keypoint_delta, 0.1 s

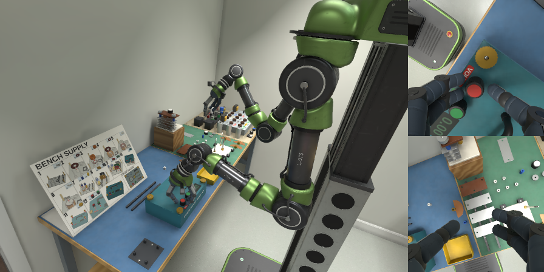R 67 433 1171, -32 93 20, 65 6 76, 42, tips 0 -30 145, 12 29 147, -12 29 146. L -29 656 688, 8 100 3, -100 8 -6, 30, tips 0 24 145, 12 -23 146, -12 -23 147. Base. Camera 1556, 4 46 89, 100 -9 0

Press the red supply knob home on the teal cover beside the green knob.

R500500500503501503497500496t500500500i500500500m500500500 L500477500t500500500i500500500m500499500 B500500500
